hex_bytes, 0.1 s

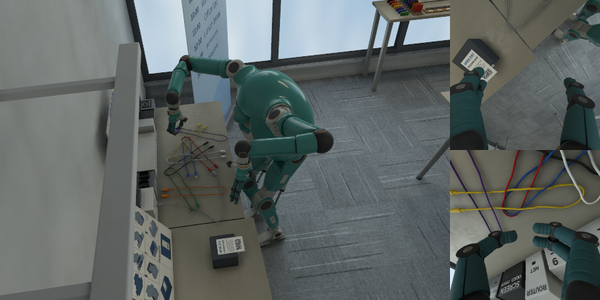R -339 1471 1726, -2 100 4, -50 3 -86, 22, tips 0 -20 129, 12 19 130, -12 19 130. L 19 1317 1144, 0 100 -1, 60 1 80, 126, tips 0 75 145, 12 -74 147, -12 -74 147. Base. Camera 2312, -3 69 73, 100 5 0

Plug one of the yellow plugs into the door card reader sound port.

800800800800800800D268008008008008008008008008008008008008008008000008008008008008008008008008007F581C763
